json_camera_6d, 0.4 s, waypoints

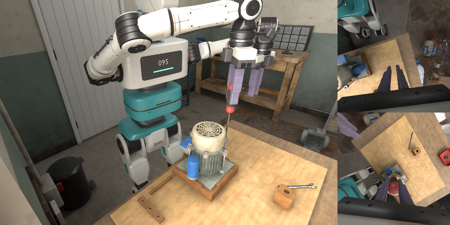R 208 -47 616, 2 87 49, 3 49 -87, 28. L 362 -86 807, 2 87 49, 81 -30 50, 18. Base. Camera 597, -2 -87 -49
{"right": {"position": [0.208, -0.047, 0.616], "rotation": [0.999, -0.033, 0.012, 0.027, 0.489, -0.872], "gripper": 0.028}, "left": {"position": [0.362, -0.086, 0.807], "rotation": [-0.581, -0.386, 0.717, 0.813, -0.301, 0.498], "gripper": 0.018}, "base": [0.000, 0.000, 0.000]}

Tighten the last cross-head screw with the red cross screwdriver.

{"right": {"position": [0.204, -0.097, 0.590], "rotation": [0.835, -0.286, 0.470, 0.550, 0.399, -0.734], "gripper": 0.000}, "left": {"position": [0.362, -0.087, 0.807], "rotation": [-0.581, -0.385, 0.717, 0.813, -0.301, 0.498], "gripper": 0.018}, "base": [0.000, 0.000, 0.000]}
